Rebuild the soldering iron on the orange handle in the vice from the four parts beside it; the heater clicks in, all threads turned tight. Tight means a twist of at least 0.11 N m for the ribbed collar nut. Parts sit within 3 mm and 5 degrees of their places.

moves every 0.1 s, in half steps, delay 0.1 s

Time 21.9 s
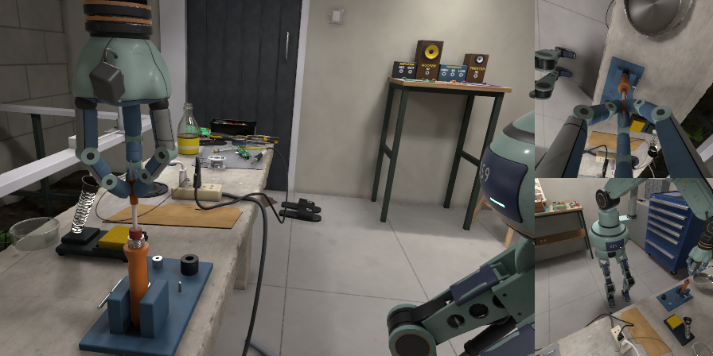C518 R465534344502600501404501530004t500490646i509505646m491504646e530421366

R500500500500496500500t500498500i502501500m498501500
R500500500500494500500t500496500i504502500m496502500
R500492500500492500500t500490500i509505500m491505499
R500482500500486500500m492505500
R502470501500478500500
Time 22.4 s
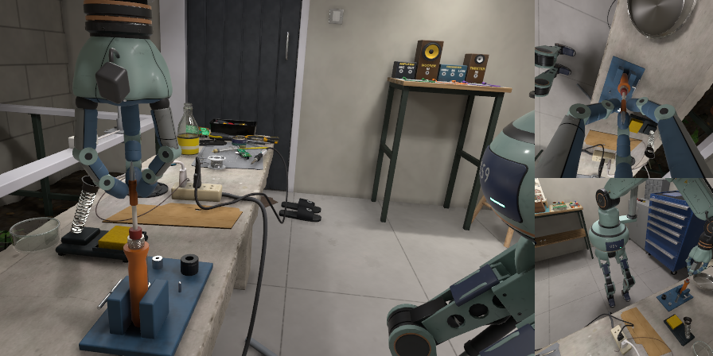C518 R465534344501600502403501525014t500484646i513507646m487507646e531421366

R501458503500472500500
R497456512500466500500
R493464529500464500500
R489482540500464500500
R488502545500464500500
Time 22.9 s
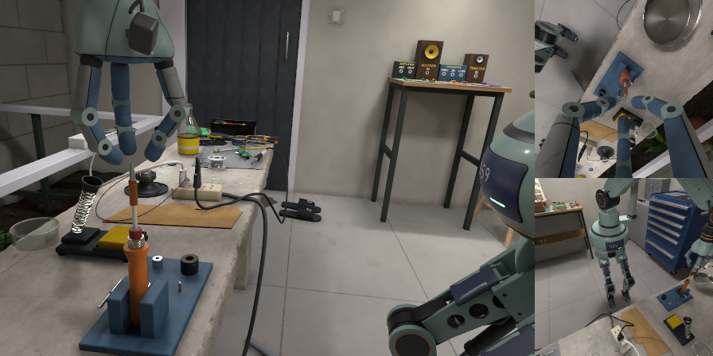C518 R465524347500600502400501498027t500478646i518510646m481510646e534415368

R489520543500464500500
R491532540500466500500
R492540531500466500500
R493546526500464500500
R494548520500464500500
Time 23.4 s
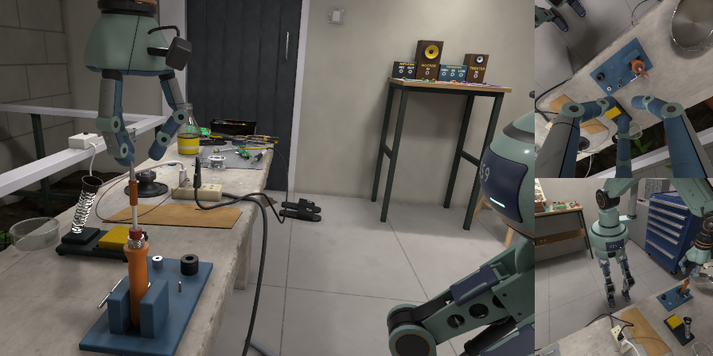C518 R462530358500600501406500465027t500478646i519510646m481510646e531418373

R496548517498466499500
R499550513498466499500
R498552511499464502500
R497550508499464502500
R498550506500464500500
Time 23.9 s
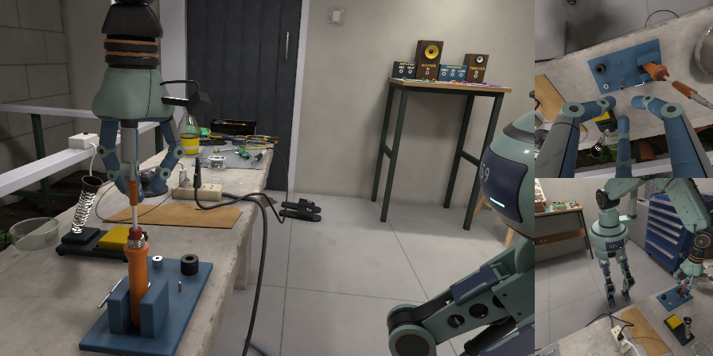C518 R461543362500600500424500435027t500478646i519510646m481510646e526426375

R498552506500464500500
R500550504500466500500
R501544503500470500500
R500536500500476500500
R500522500500486500500
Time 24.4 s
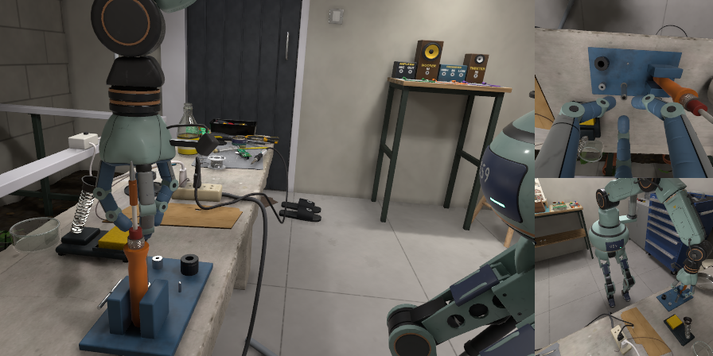C518 R460557363500600500448500414027t500478646i519510646m481510646e523436375

R500510500
R500502500
hold
hold
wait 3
R500526500
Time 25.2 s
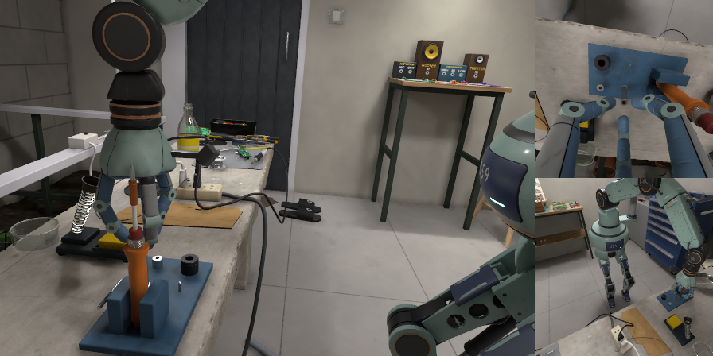C518 R460560363500600500454500411027t500478646i519510646m481510646e522438375

R498550499
R498558499
R500548500
R502528501
hold
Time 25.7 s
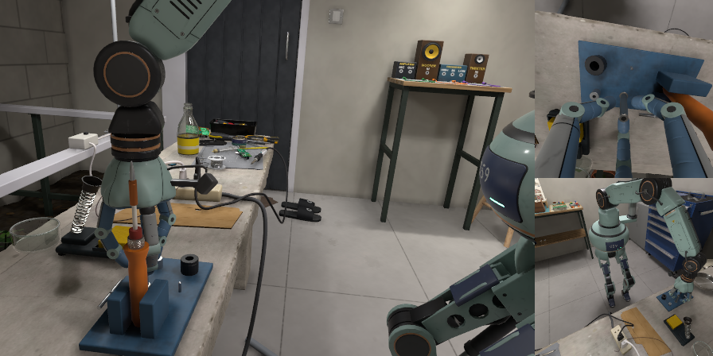C518 R460570363501600500454500411027t500478646i519510646m481510646e520447375

R498500499
hold
Rt500505500i496498500m505497500
Rt500503500i499500500m502499500
Rt500504499i494497498m506497498
Rt500504500i496498500m504498500
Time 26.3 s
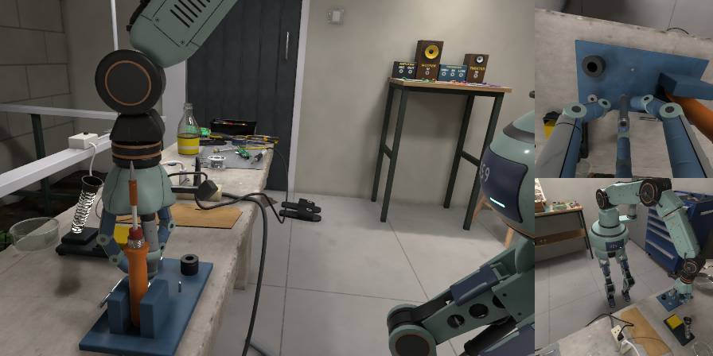C518 R460572363500600500454500411021t500482646i517509646m484509647e520448375

hold
Rt500503501i498499501m503499501
Rt500504500i497498500m503498500
Rt500501500i499500500m501499500
Rt500504498i494497497m506496497
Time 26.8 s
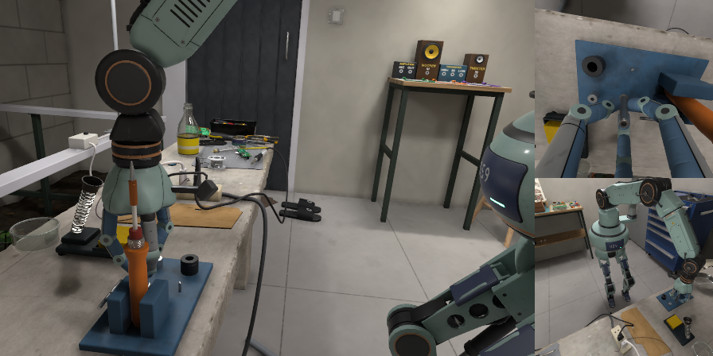C518 R460572363500600500454500411011t500487647i512507646m489507647e520448375

Rt500508496i490494494m511494493
R500498500t500510495i487492493m514493492
R500486500i489493493m512493493
R500470500
R500452500i489494494
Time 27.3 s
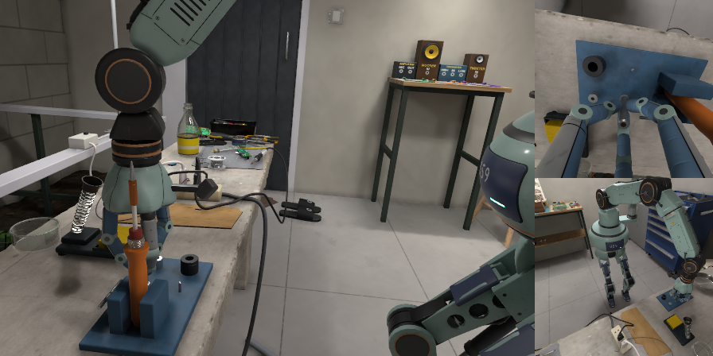C518 R460570363500600500454500411007t500488646i510506645m491505645e520447375

R502438501
R501418498m512494493
R502404494
R504396486
R505398477
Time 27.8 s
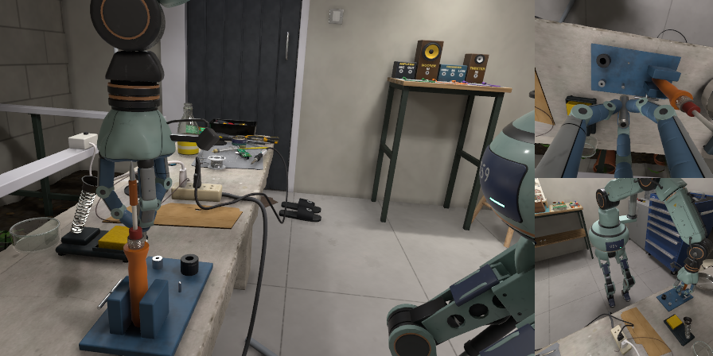C518 R460551363500600499454499411007t500488646i510506645m491505645e524432375

R509400468
R511402460
R512408451
R513420446
R513450449
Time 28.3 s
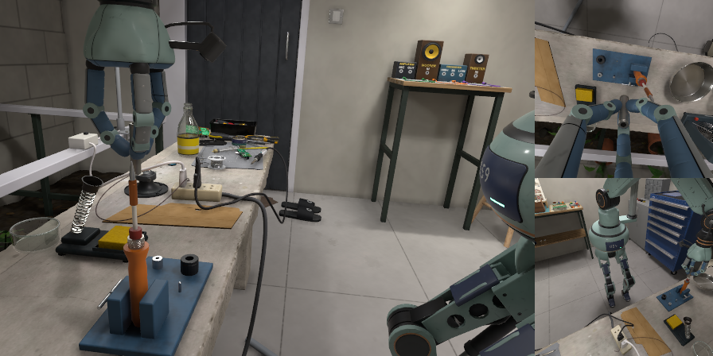C518 R463524353500600500454500411007t500488646i510506645m491505645e533415372

R512476455
R507494474
hold
hold
R500500500
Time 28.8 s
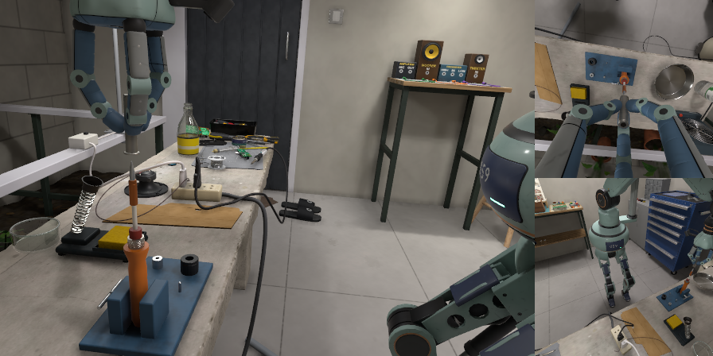C518 R466517344500600500454500411007t500488646i510506645m491505645e536411368

hold
hold
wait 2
R499514497502500501500
R499526497503500502500i490493494m511494494
R499532497
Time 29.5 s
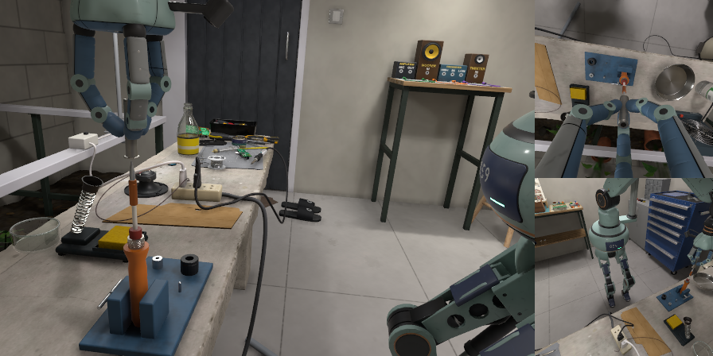C518 R466519344500600500454500411007t500488646i510506645m491505645e536412368

R501532498
R502534501
R500536500
R500544500
R500546500
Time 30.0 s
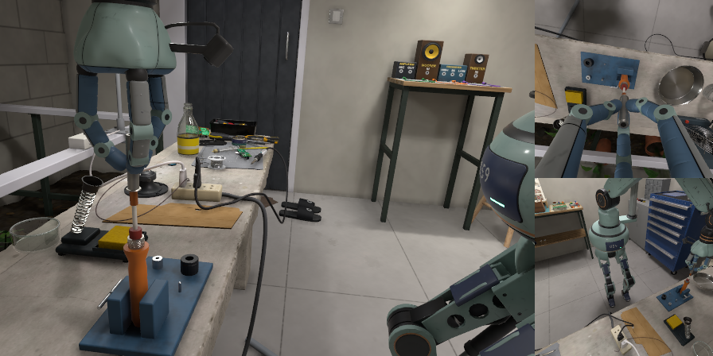C518 R466529344500600501454501411007t500488646i510506645m491505646e533416367

R500544500
R500538500
R500530500
R500520500
R500510500
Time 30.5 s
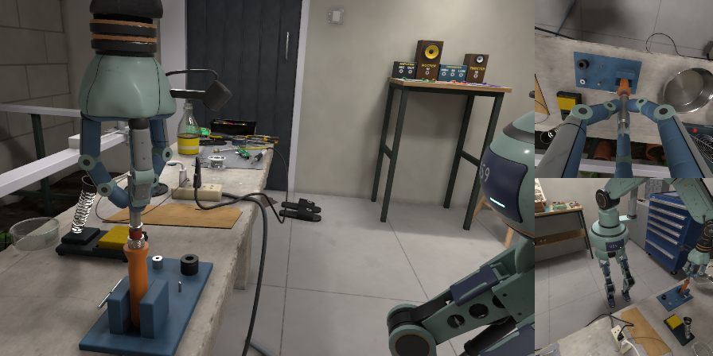C518 R465539344500600501454501411007t500488646i510506645m491505646e530422366

hold
hold
R500502500502496501500t500505498i494496497m505497497
R500502500502494501500t500500499i499500500m501500500
R500500500500494500500t500498500i502501500m498501500
R502500501500494500500t500496500i504502500m497502500
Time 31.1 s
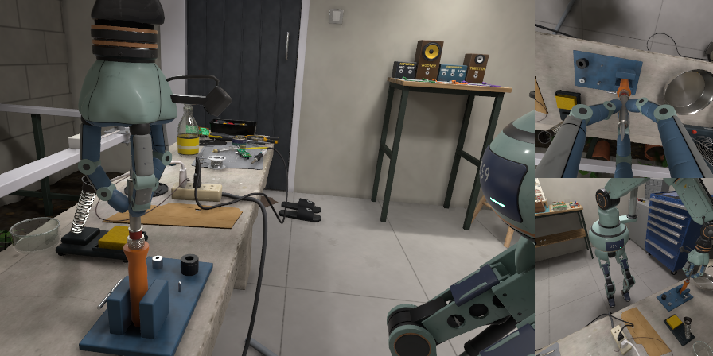C518 R465539344499600502456501410008t500488646i510506646m490505646e530423365

R503496507500492500500t500489500i510505500m490506500
R505492515500486500500t500486500i513508500m486508500
R508504531498476499500t500489501i510506501m489507501
R511522545498470499500
R514534552500466500500
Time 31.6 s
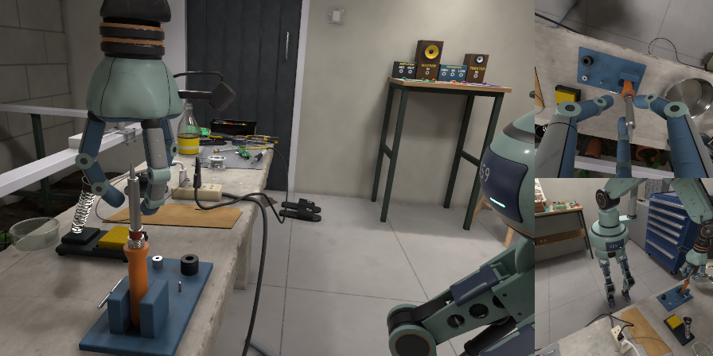C518 R467539347499600501467501405036t500473646i523513646m477513646e530421368

R516540553500464500500
R517546556500462500500
R515548555500462500500
R515548550501462498500
R515550547501462498500
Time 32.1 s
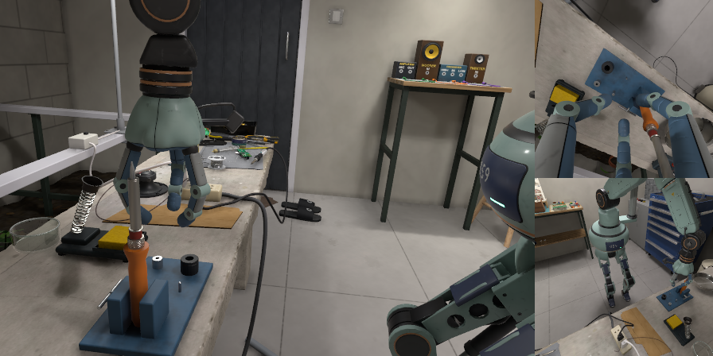C518 R471551362499600500501500400041t500472647i524514646m475514647e528424375

R514554545498464499500
R513554539498466499500
R508546529500470500500
R505536518500478500500
R502520508502488501500
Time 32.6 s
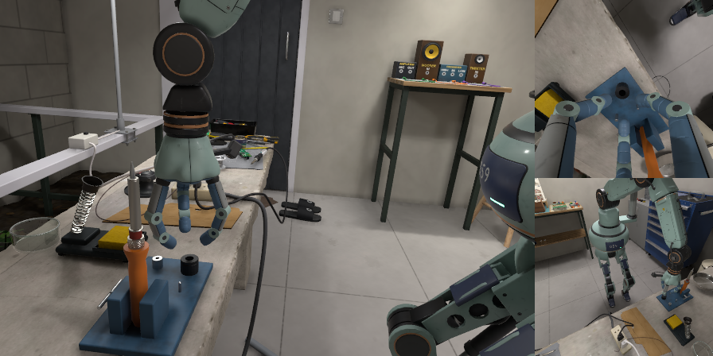C518 R474564373500600499533499406041t500472647i524514646m475514647e524432381

hold
R500500500500500500500
hold
hold
hold
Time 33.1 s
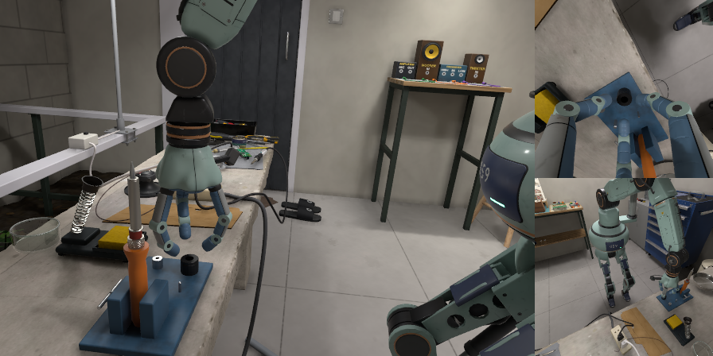C518 R474567374500600499538499408041t500472647i524514646m475514647e523433381

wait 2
R501518498
R501536498
R501542498
R500534500
R502520501
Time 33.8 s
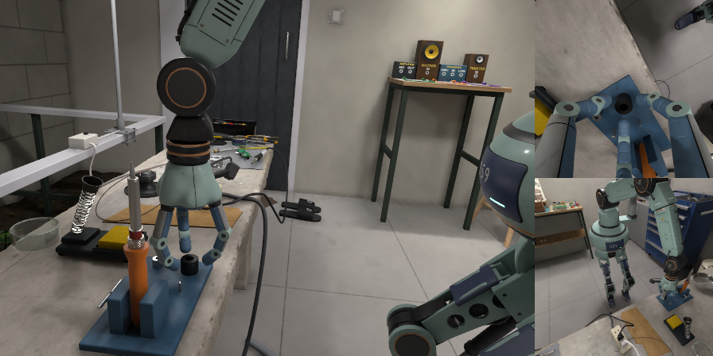C518 R475574374500600499538499408041t500472647i524514646m475514647e522438381

hold
hold
Rt500507500i495497500m505497500
Rt500504499i497498499m503498499
Rt500511496i486492495m514492494
Rt500505500i496498500m504497500
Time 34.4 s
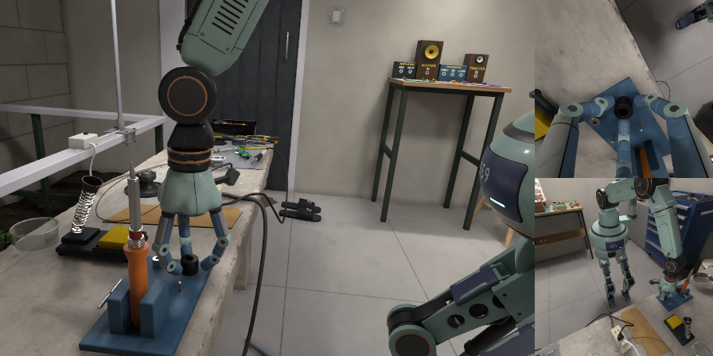C518 R475575374500600499538499408032t500477646i521512646m479512646e521440381

Rt500502501
Rt500504498i494497497m506496497
R500502500t500514492i481489488m519489488
Rt500522487i472483479m529484479
R500496500i473485481m527485481
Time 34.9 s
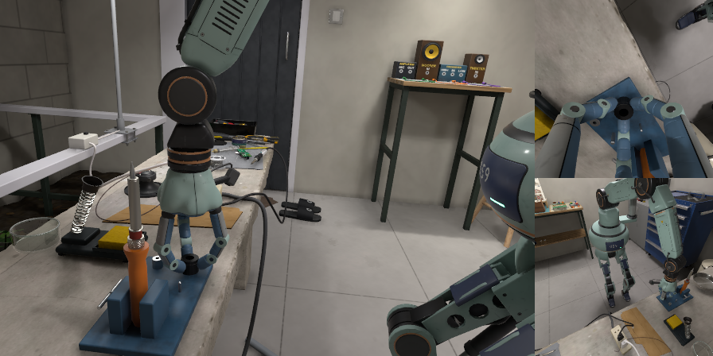C518 R475576374500600499538499408021t500482645i516509644m484509644e521440381

R500476500500494500500m526485482
R498452499500486500500m525485482
R497424493500478500500
R497406486501472498500
R493400477501470498500
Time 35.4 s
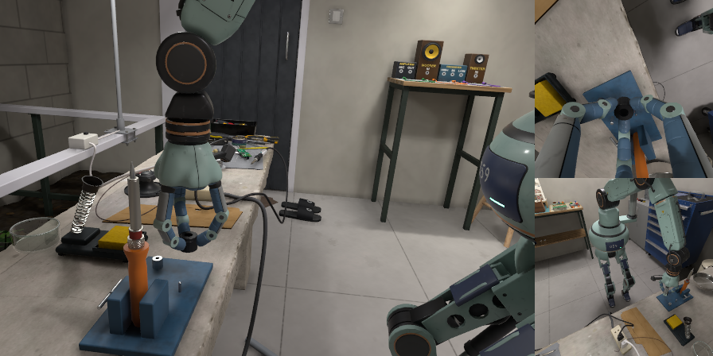C518 R474563373500600499549499413020t500482644i516508644m485509644e524432381

R489400469500470500500
R487404461500468500500
R485406453501468498500
R482410446499470497500
R480414442498470499500
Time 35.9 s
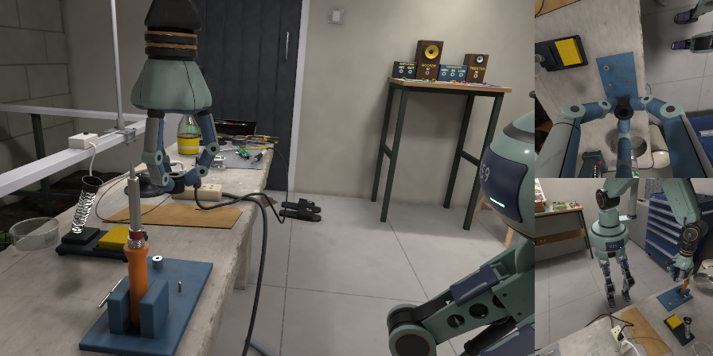C518 R471537363500600500572500431020t500482644i516508644m485509644e532416377

R480420435500470500500
R479432432500470500500
R479458439500476500500
R483482452500484500500
R491496473498492499500i472487482
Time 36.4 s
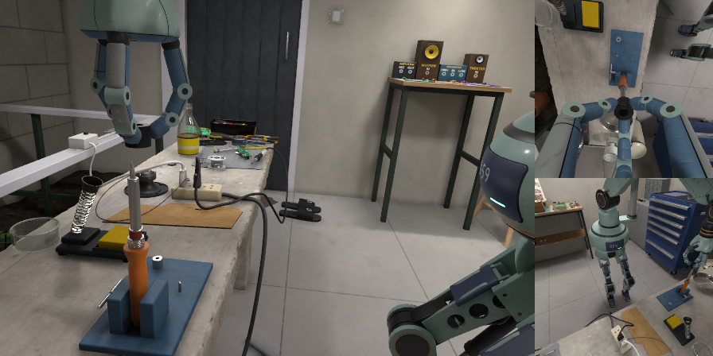C518 R466520346500600500587500452020t500482644i516508644m485509644e536411369

hold
hold
hold
hold
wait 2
R501516498
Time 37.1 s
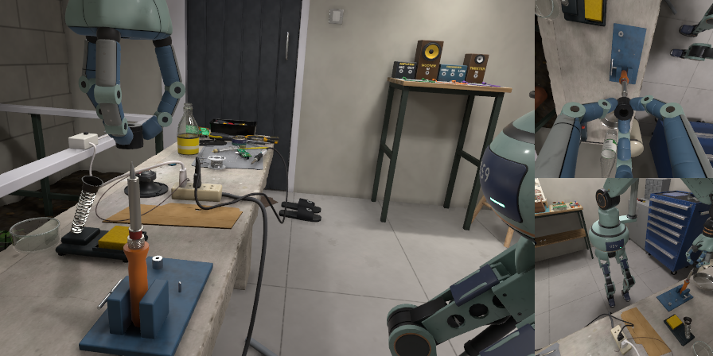C518 R465520344501600499589499454020t500482644i516509644m485509644e535413368

R504532498
R503542499
R500542500
R500538500
R500532500
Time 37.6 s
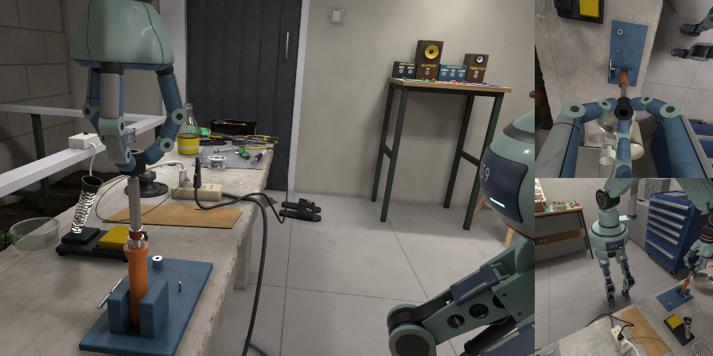C518 R466528344501600499589499453020t500482644i516509644m485509644e533417367

R500520500
hold
hold
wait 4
R500502500
R500504500
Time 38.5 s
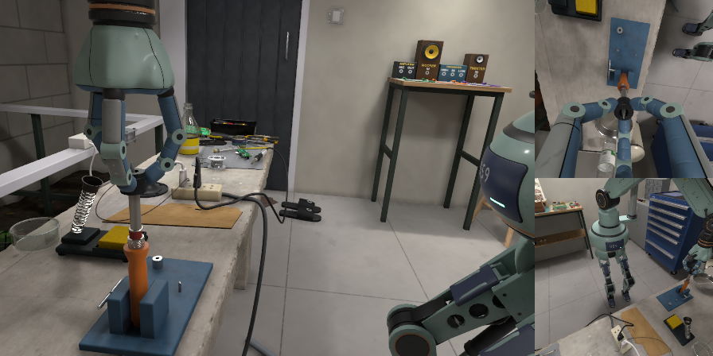C518 R466532344501600499588499453020t500482644i516509644m485509644e531419367

R500508500
R500512500
R500510500
hold
hold
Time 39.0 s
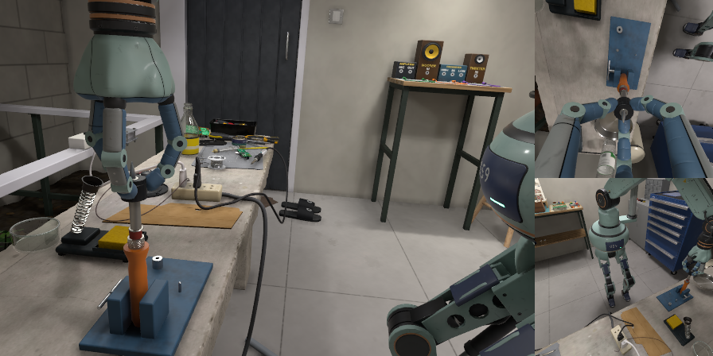C518 R466534344501600499588499453020t500482644i516509644m485509644e531420367

hold
R499522502
R499544502
R499550502
R499546502
R501536503
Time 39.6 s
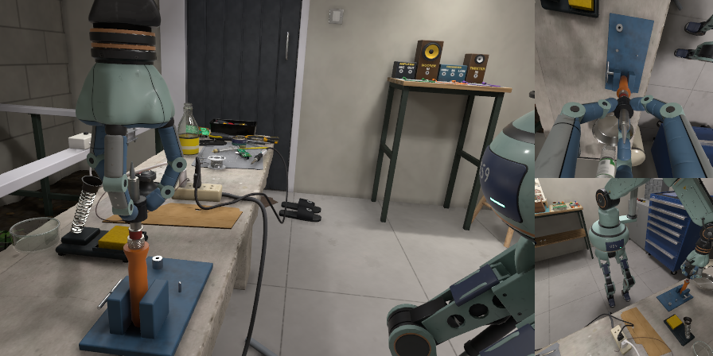C518 R465541344501600499588499453020t500482644i516509644m485509644e529425366

R501522503502506501500
R500510500501544503500
R502504501500586500500
R502504501498604499500
R502504501500610500500
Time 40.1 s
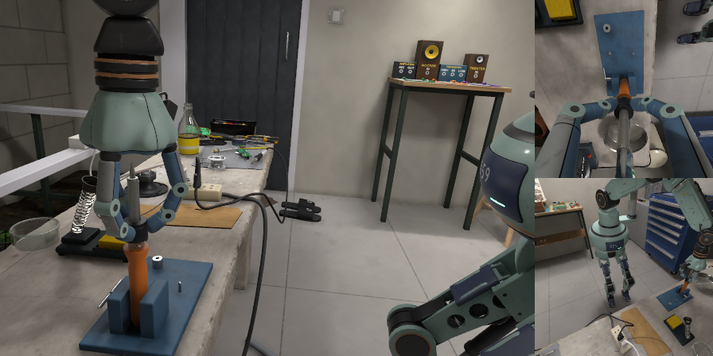C518 R465547344500600500570500428020t500482644i515510644m484509644e527428366

R502504501500610500500
R502504501500608500500
R502504501498608499500
R502504501498608499500
R502504501500610500500
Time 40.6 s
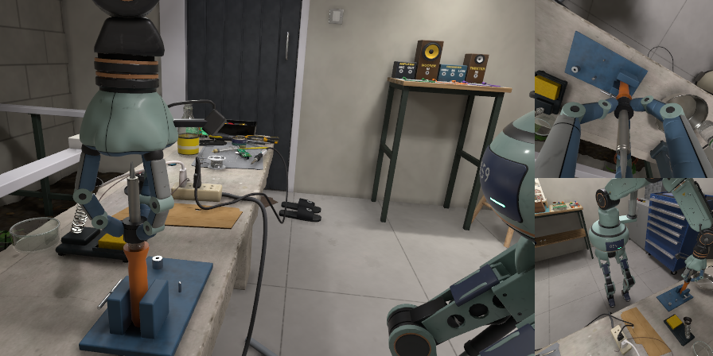C518 R465547344500600499477499403020t500482644i515510644m485509644e527428366

R503504499501610498500
R503504499500610500500
R503504499500608500500
R501504498500610500500
R501504498498610499500t500519490i474485482m526484481
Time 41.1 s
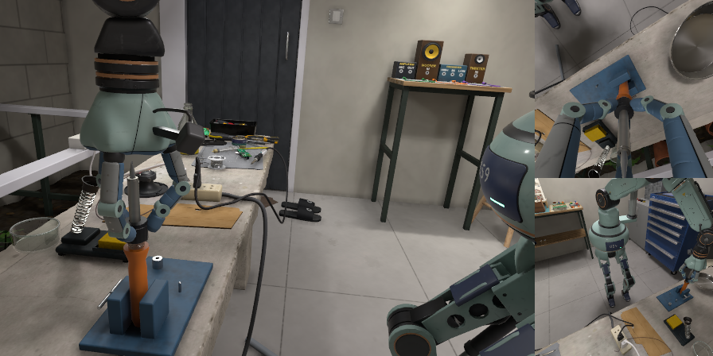C518 R465547344500600500405500468020t500483644i515510644m485510644e527428366

R501504498498608499500
R501504498500610500500
R501504498500610500500
R501504498500608500500
R501504498500610500500
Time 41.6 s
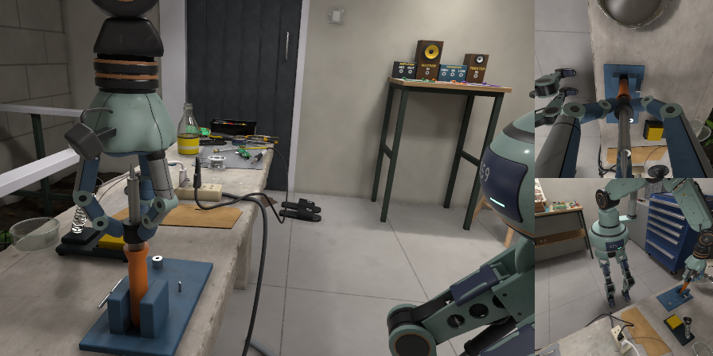C518 R465547344500600499422500563020t500482644i515509644m484509644e527428366

R501504498500608500500
R500504500501610498500
R498504499501608498500
R498504499500610500500
R500504500500608500500
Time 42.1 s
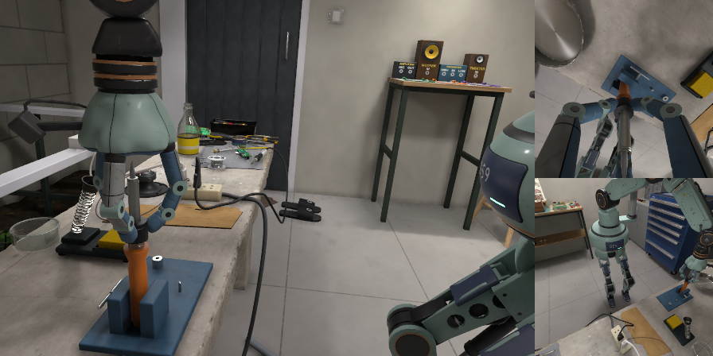C518 R465547344501600500513500599020t500482644i515509644m485509644e527428365

R500504500500608500500
R500504500500602500500
R500504500500562500500
R500504500500524500500
hold
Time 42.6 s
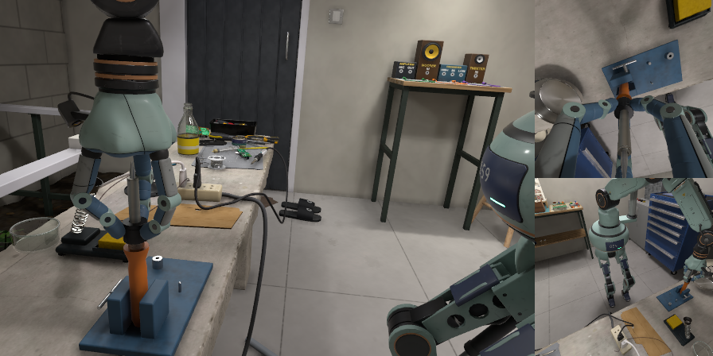C518 R465547344500600499584500554020t500482644i515509644m485509644e527428366

hold
R500500500
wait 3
R500502500500498500500t500517491i477487485m523486484
R498504499500496500500t500507497i490494495m510494495
R498504499501486498500t500499500i501500500m500501500
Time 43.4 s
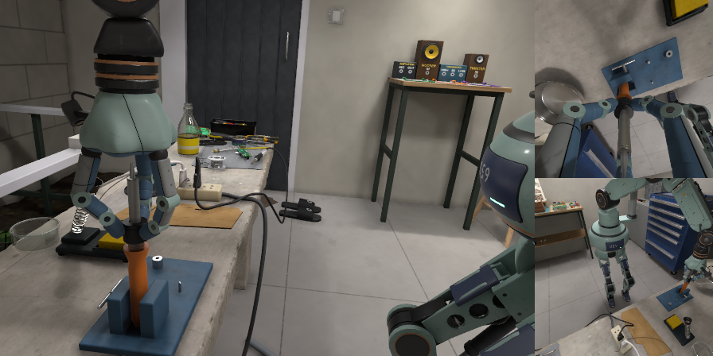C518 R465547344500600500585500553020t500482644i515509644m485509644e527428366

R500504500501472498500t500497500i502501500m498501500
R500504500500440500500t500495500i503502500m497502500
R500502500500408500500
R500500500500392500500t500498500i502501500
R500500500500390500500t500498501i503501501m497502501
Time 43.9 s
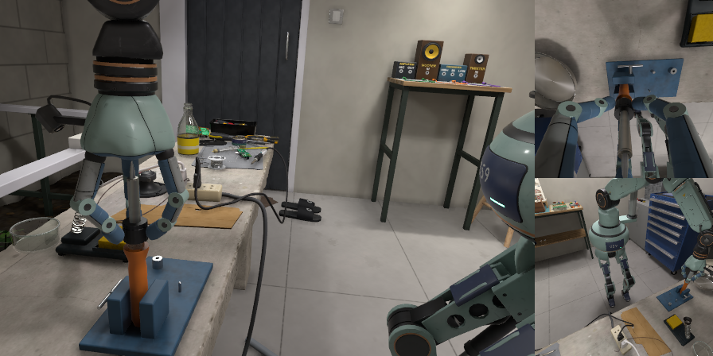C518 R465547344500600500554500584029t500477644i518512644m481511645e527428365

R500500500500388500500t500497501i504501501m496502501
R500498500500390500500t500496502i504502502
R500498500500388500500m497501501
R500500500500388500500t500498501i502501501m498501501
R500500500501392498500
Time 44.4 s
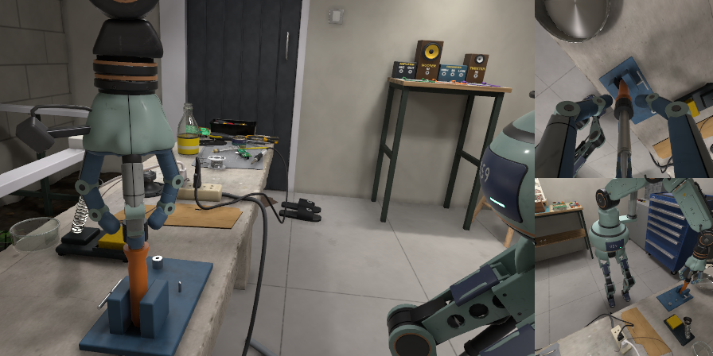C518 R465547344500600500455500589038t500473646i523514646m477513646e527428366

R502500501501390498500t500499500
R500500500500388500500
R499500502500388500500i501500500
R500500500500392500500
R500500500500390500500
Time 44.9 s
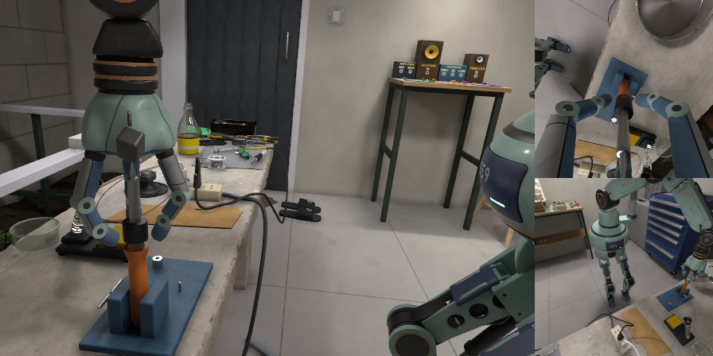C518 R465547344500600500400500507040t500472647i524514646m476514646e527428366

R500498500500390500500
R500498500500390500500
R500500500500390500500
R500500500500392500500
R500500500500392500500
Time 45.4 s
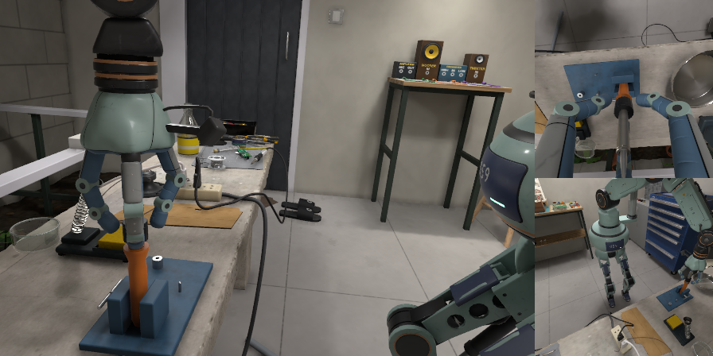C518 R465547344500600499444499417040t500472647i525514647m476514646e527428366

R500500500500388500500
R502500501500390500500
R500498500502390501500
R500498500502392501500
R501500498500398500500
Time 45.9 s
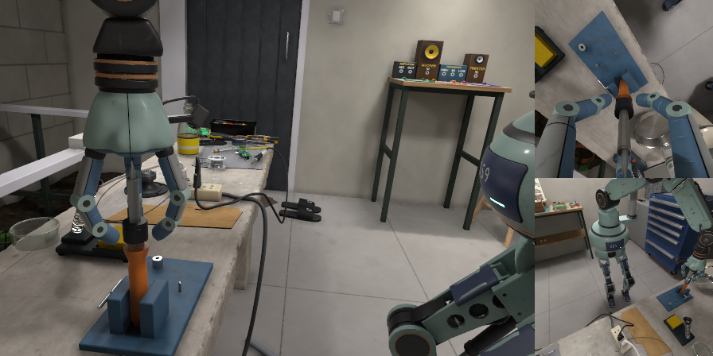C518 R465547344500600499542499409040t500472647i525514647m476514646e527428366

R500500500500434500500
R500500500500476500500
hold
hold
R500500500500504500500t500505500i496498500m504498500
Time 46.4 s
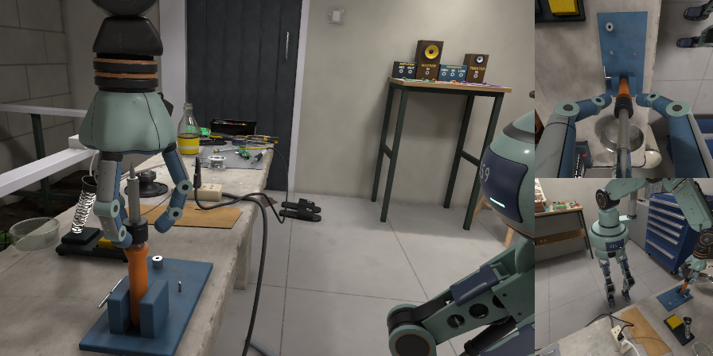C518 R465547344500600499580499440040t500472647i525514647m476514646e527428366

hold
R500500500500506500500t500505500i496498500m504498500
R500500500500506500500t500505500i496498500m504498500
R500500500500510500500t500505500i496498500m504497500
R500500500500520500500t500505500i496498500m504497500
